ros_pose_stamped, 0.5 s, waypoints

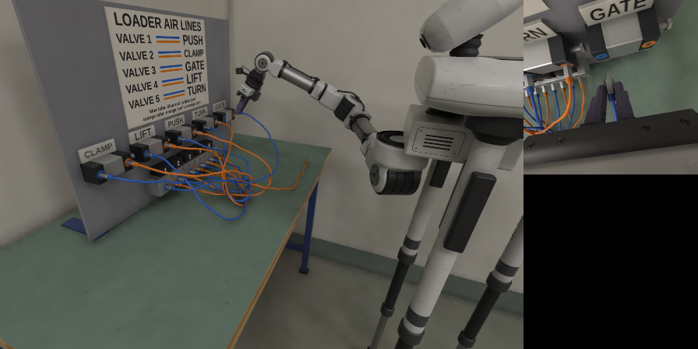R 851 -247 240, 49 1 -87, 1 -100 -1, 14. Base. Camera 304 758 503, 36 -82 -44, -91 -41 2
pose: {position: {x: 0.8513, y: -0.2469, z: 0.2397}, orientation: {x: -0.968, y: -0.006, z: -0.251, w: 0.005}}
gripper: {position: 0.0144}
base: {forward: 0.0000, left: 0.0000, turn_left: 0.000}

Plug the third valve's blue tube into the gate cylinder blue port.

pose: {position: {x: 0.8735, y: -0.2395, z: 0.2086}, orientation: {x: -0.967, y: -0.010, z: -0.253, w: 0.006}}
gripper: {position: 0.0004}
base: {forward: 0.0001, left: 0.0000, turn_left: 0.000}
